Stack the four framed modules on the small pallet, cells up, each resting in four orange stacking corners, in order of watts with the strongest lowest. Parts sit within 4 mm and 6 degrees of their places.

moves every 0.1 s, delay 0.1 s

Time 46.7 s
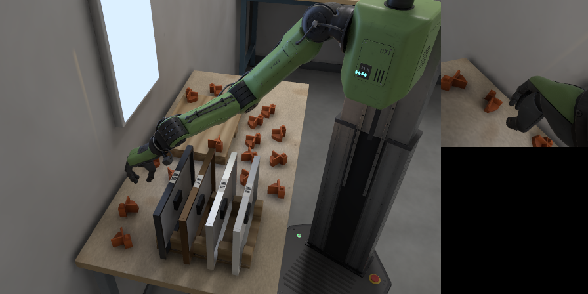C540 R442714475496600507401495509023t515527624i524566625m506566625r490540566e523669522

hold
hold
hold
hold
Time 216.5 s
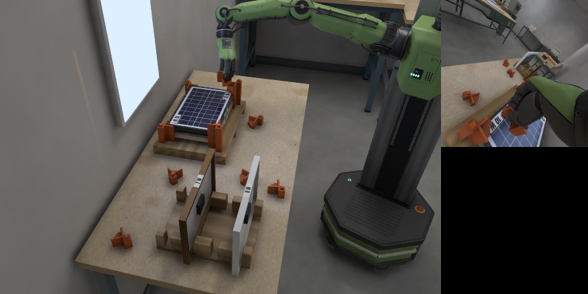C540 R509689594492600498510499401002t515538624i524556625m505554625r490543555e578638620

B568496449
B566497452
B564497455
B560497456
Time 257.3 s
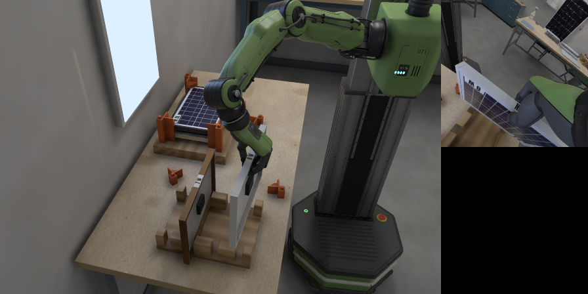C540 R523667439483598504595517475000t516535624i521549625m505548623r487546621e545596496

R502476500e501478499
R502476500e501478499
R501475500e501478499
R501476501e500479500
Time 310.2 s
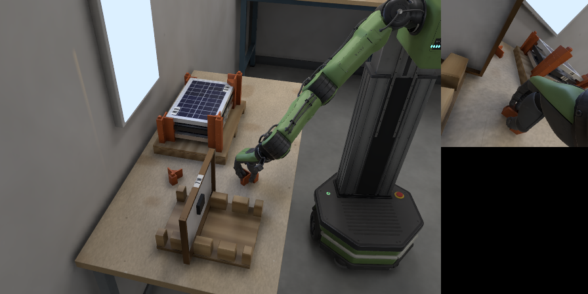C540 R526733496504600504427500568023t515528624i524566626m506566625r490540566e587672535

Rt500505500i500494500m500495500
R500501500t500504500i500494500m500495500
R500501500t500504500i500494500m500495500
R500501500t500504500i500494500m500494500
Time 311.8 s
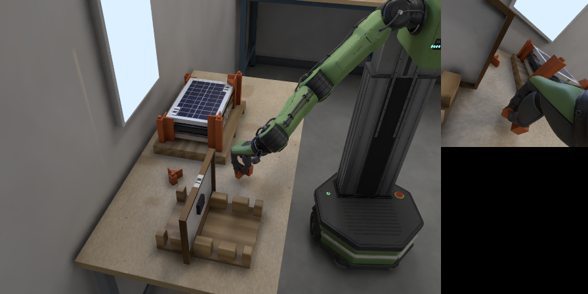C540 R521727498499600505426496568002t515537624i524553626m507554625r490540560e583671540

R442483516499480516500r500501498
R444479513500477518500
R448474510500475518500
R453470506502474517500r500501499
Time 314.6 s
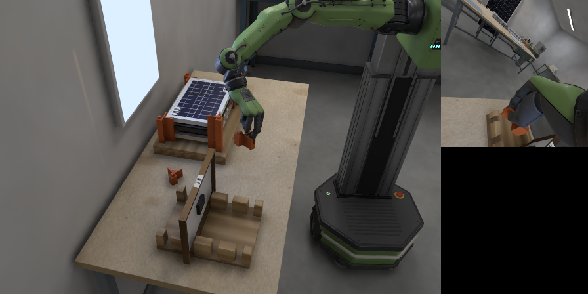C540 R528679486497598483564489424001t515537624i524553626m506554625r490543556e564611553

R523502509509487495500m500491496
R516502506507491497500
R509502504
R504501501501499499500e500500499
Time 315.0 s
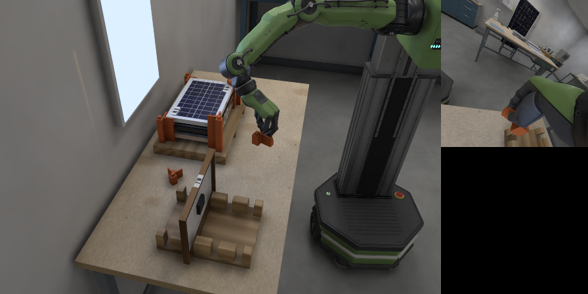C540 R539680490505600497578494438001t515537624i524554626m506554625r490543556e566610547

R501500501
hold
B500500499
B500500490
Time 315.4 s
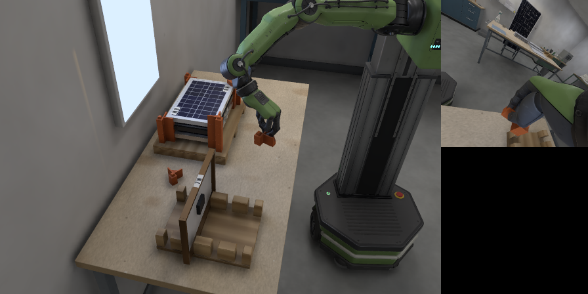C540 R540680491507600498579494439001t515537624i524554626m506554625r490543556e566610547

B500500473
R499500502 B500500456
R498500503 B500500444
B500500440
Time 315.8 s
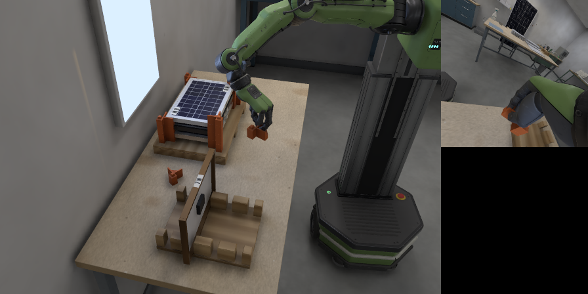C540 R533680502506600498574494433001t515537624i524554626m506554625r490543556e563610556

R500499501 B500500442
B500500452
R501499499 B500500467
R501500498 B500500485
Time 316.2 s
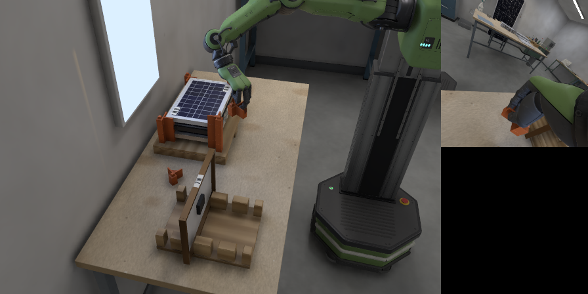C540 R520680531506600496561494421001t515537624i524554626m506554625r490543556e560610579

R502500496 B504500493
B510500488
R500500498 B518500476
R498500501 B526499465
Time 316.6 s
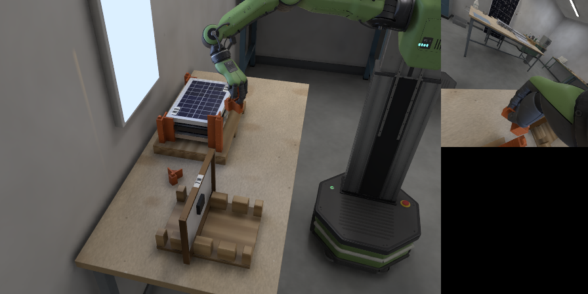C540 R518680535506600496558494419001t515537624i524554626m506554625r490543556e559610582

B533499455
B539498447
B545498439
R500501500 B550497433
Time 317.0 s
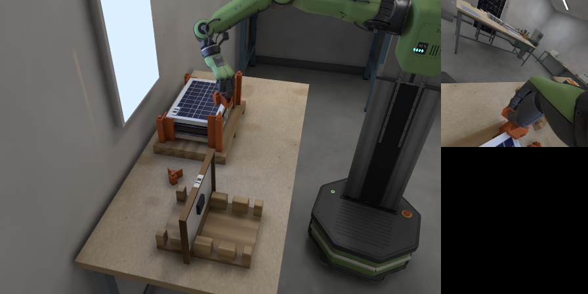C540 R507680546505600496547494412001t515537624i524554626m506554625r490543556e554610586

B553496428
R499501501 B555496424
B557496424
B558496423
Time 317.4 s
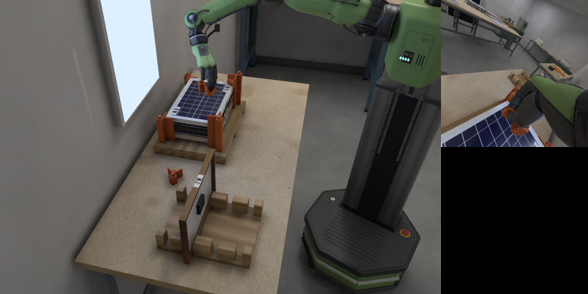C540 R495680563504600495529494405001t515537624i524554626m506554625r490543556e548610595

B557496423
B555496425
B553496429
Rt502519493i497488495m500491495 B549496435
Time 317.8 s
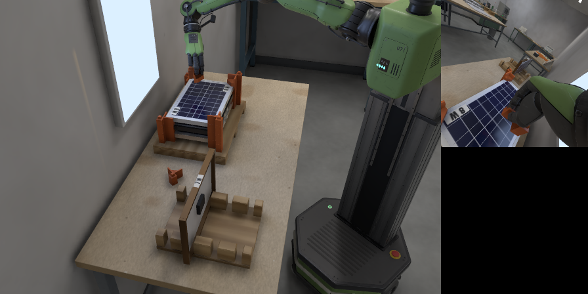C540 R484680586503600494506494400001t515537624i524554626m506554625r490543556e543610605

B544497442
B538498451
R501499499 B532498459
B525498467
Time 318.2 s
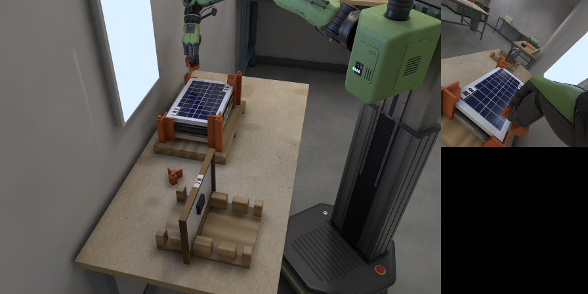C540 R479681609502600493485494401002t515537624i524553626m506554625r490543556e541610614

R501499499 B517499478
B509499489
R500498498
hold
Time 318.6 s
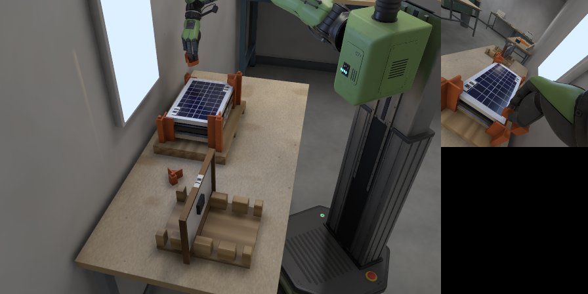C540 R478681617501600493478494403002t515537624i524553626m507554625r490543556e540610617

R501499500
hold
hold
hold
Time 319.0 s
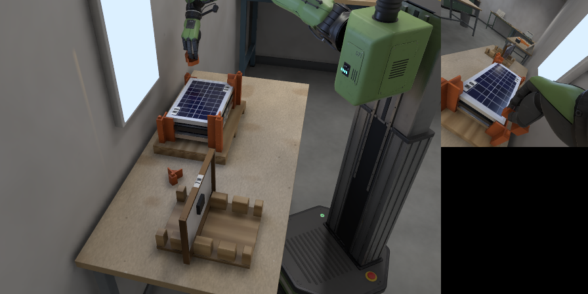C540 R478680617501600493477494403002t515537624i524553626m507554625r490543556e540610617

hold
R499505498500501502500
R497511496500502504500
R497513496500502505500
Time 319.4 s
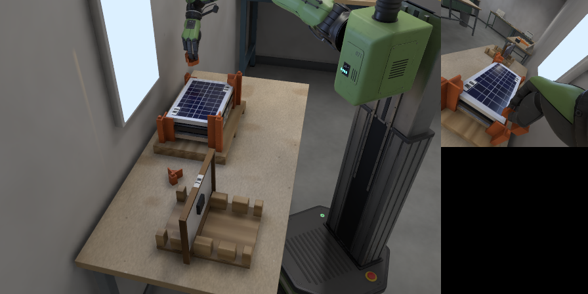C540 R478681617500600493477493403002t515537624i524553626m507554625r490543556e541610618

R497512496500501504500
R499508497500501503500
R499503499
hold
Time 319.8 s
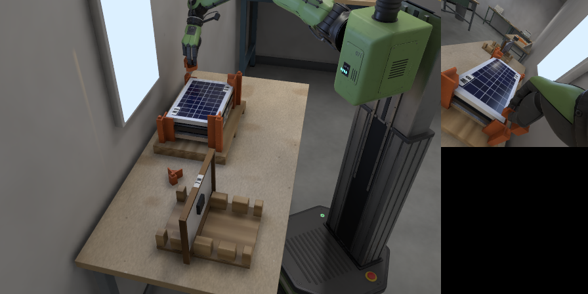C540 R477686615494600494475492403002t515537624i524553626m507554625r490543556e543611619

R500500499
hold
hold
hold
R500507498501500501500
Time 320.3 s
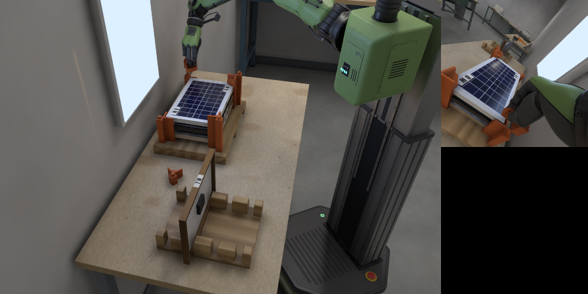C540 R477687615494600493475492404002t515537624i524553626m507554625r490543556e543611619

R500515497502501502500
R501516498502501502500
R501513499502501502500
R501510500502501501500
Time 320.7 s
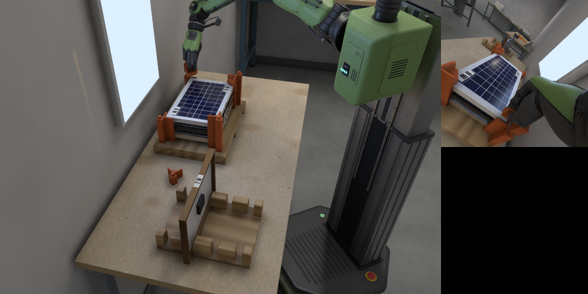C540 R477691614491600496474494404002t515537624i524553626m507554625r490543556e543612620

R500508500502501501500
R500507500502500502500
R500506500
R500503500
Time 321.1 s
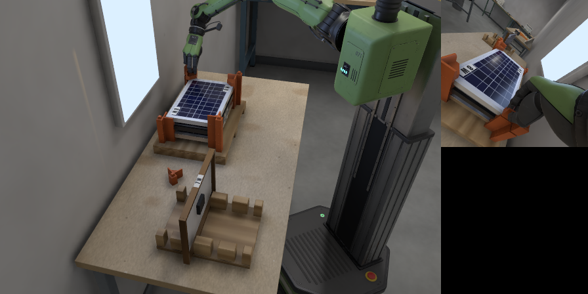C540 R477696615489599499473496404002t515537624i524553626m507554625r490543556e543613620

hold
R500501500500500500500
hold
Rt503515495i498492497m499493496
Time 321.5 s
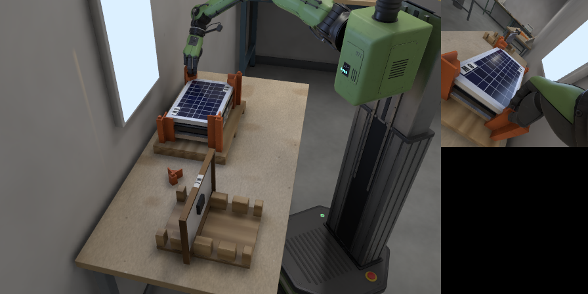C540 R476696615489599499473496404001t515537624i524553626m507554625r490543556e544613620

R500500500t501505499i499497499m500498499
Rt500499500i500501500m500501500
R500499499t500498500i500502500m500502500
R500497499499500499500t500497500i500503500m500503500
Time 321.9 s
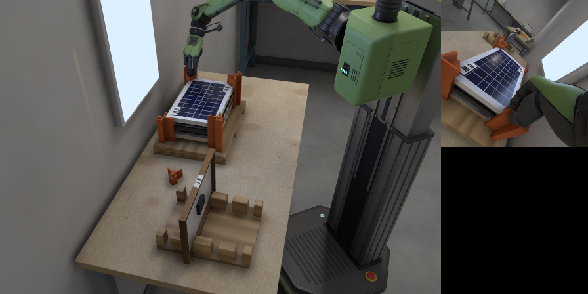C540 R476696615489599499473496404004t515536625i524554626m507555625r490543556e544613620

R500489500498499498500t500496500i500504500m500504500
R497481500498499498500t500491500i500511500m500510500r500498504
R487478492500500501500t500494500r500499505
R476479484503503504500r500499505
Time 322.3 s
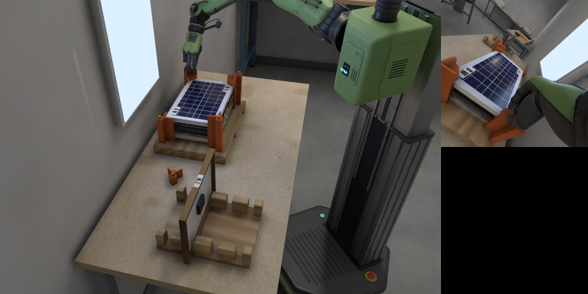C540 R476692615491600497474495404014t515530625i524560626m507561625r490543557e543612620

R469489476504507509500r500499505
R469500471503510514500r500499505
R478509472501511517500r500499504
R488514475498512518500
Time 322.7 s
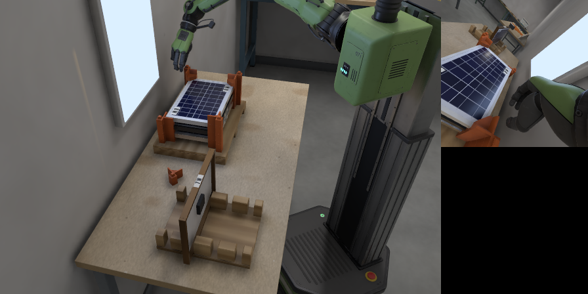C540 R463687605478598503466496406024t515527625i524566626m506566625r490541564e541607617

R497516475496512518500
R503515473495512519500
R506512468493514519500
R509507465492515519500
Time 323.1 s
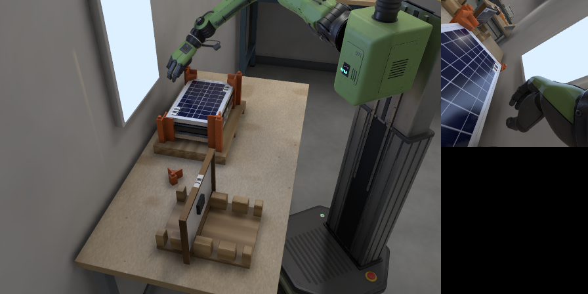C540 R460692596457590505454483413025t515527625i524567626m506566625r490540566e551615626

R509502462492515518500
R507498460492515516500
R504495460492515513500
R501493458492516509500
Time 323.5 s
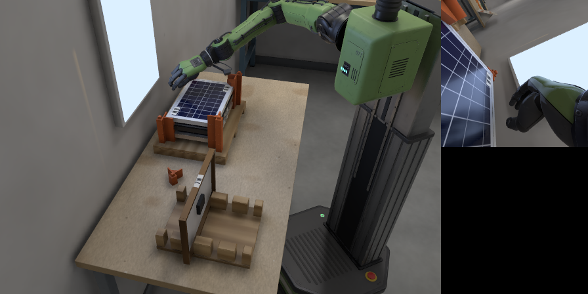C540 R463693579434575509442458430025t515527625i524567626m506566625r490540566e565645631

R497495457493515506500
R492497455494513501500
R488500450494511497500
R486505445495507492500
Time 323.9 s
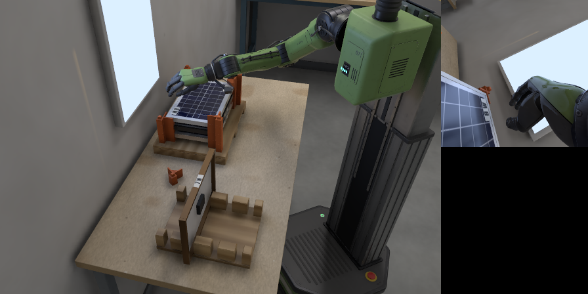C540 R461691560431571517432446450025t515527625i524567626m506566625r490540566e569682609

R485510442496503488500
R485514441498499486500
R487518441500496485500
R489522441501493485500
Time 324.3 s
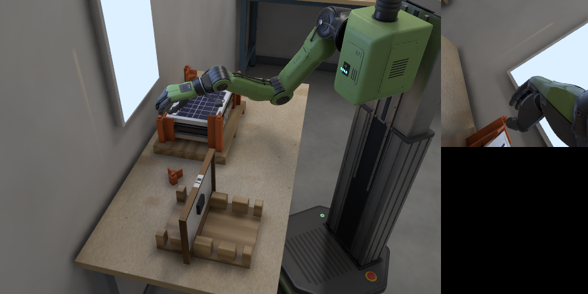C540 R455695536445582516421456457025t515527625i524567626m506566625r490540566e559697571

R491525442502492484500
R494529445504491483500
R498532451505490483500
R501534463505492485500
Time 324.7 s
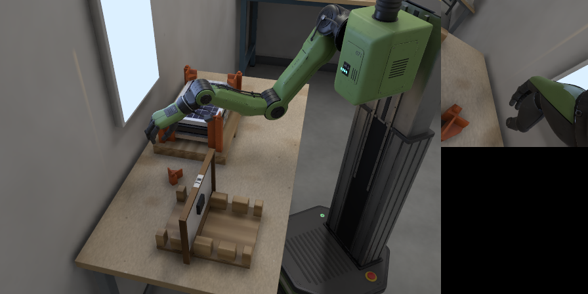C540 R451707511465593515419478446025t515527625i524567626m506566625r490540566e549693545

R502531476505494488500
R503526486504496491500
R503518493502498494500
R501508497
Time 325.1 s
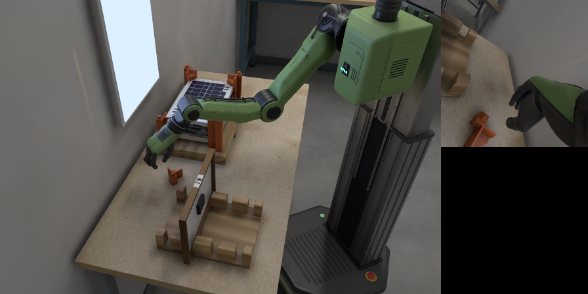C540 R453721499482597519422498437025t515527625i524567626m506566625r490540566e544687535

hold
R501500500500500500500
hold
R500499500
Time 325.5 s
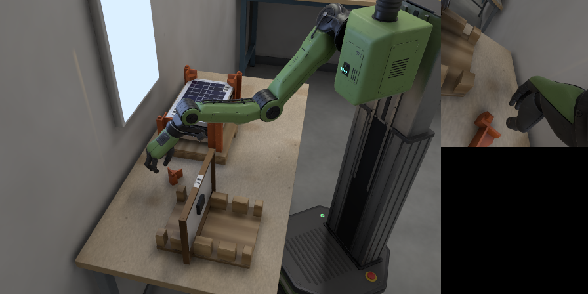C540 R453723499484597520422500437025t515527625i524567626m506566625r490540566e544687534

R500493500e500495500
R500485500e500486500
R500478500e500480500
R500474500e499478500
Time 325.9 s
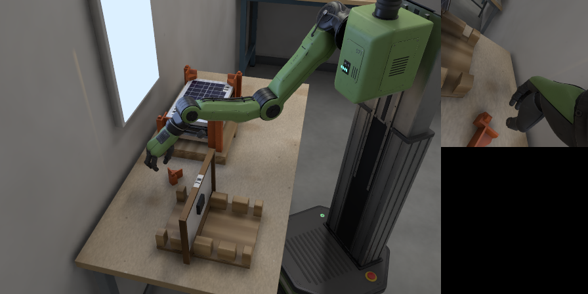C540 R453719499484597520422500437025t515527625i524567626m506566625r490540566e544684534

R500474500e499479500
R500479501e500480500
R500481501e500480500
R500482500e500480500
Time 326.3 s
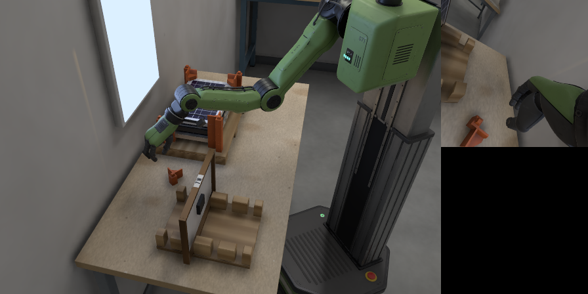C540 R453709499484597520422500437025t515527625i524567626m506566625r490540566e544675534

R500487500e501481500
hold
hold
hold
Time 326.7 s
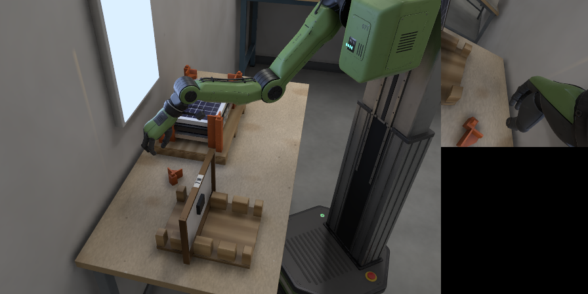C540 R453703499484597520422500437025t515527625i524567626m506566625r490540566e544667535

hold
hold
B498500500
B490500496
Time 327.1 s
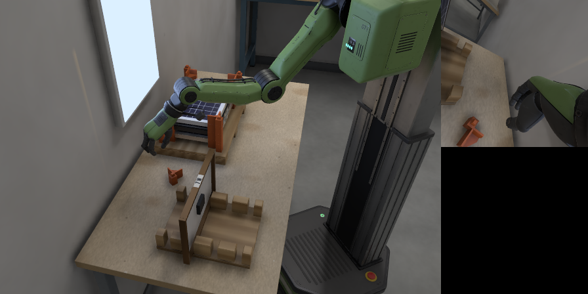C540 R453703499484597520422500437025t515527625i524567626m506566625r490540566e544668535

B481500491
B480500484
B489500483
hold
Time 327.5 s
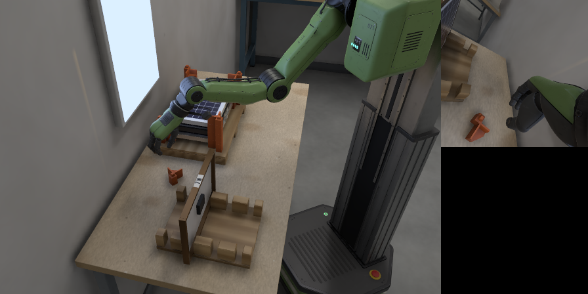C540 R459703501484597520422500437025t515527625i524567626m506566625r490540566e550668537

hold
hold
hold
hold
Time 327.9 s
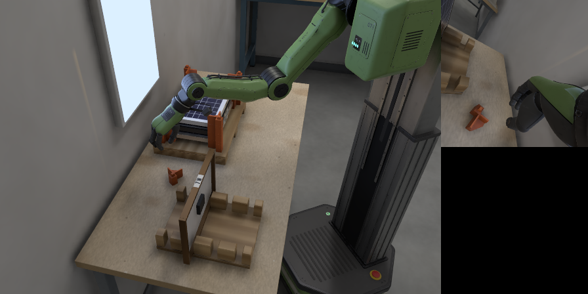C540 R458704506485597520421500439025t515527625i524567626m506566625r490540566e550668539

hold
hold
hold
hold
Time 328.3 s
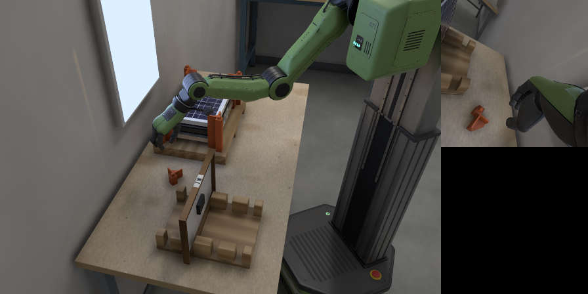C540 R459703505485597520421500439025t515527625i524567626m506566625r490540566e550668539

R501506500
R500515500
R499524500
R499530500
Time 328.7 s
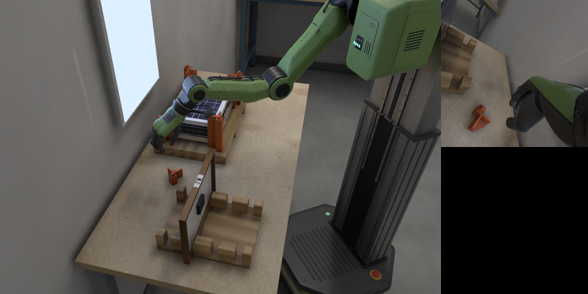C540 R459706505485597520421500439025t515527625i524567626m506566625r490540566e551668539

R500532500
R501530500
R501524500
R501517500
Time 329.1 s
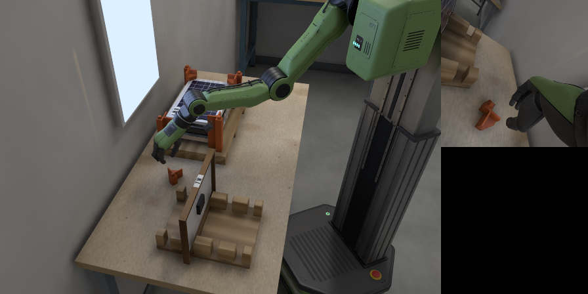C540 R459720505485597520421500439025t515527625i524567626m506566625r490540566e551668539

R501509500
hold
hold
R500499499
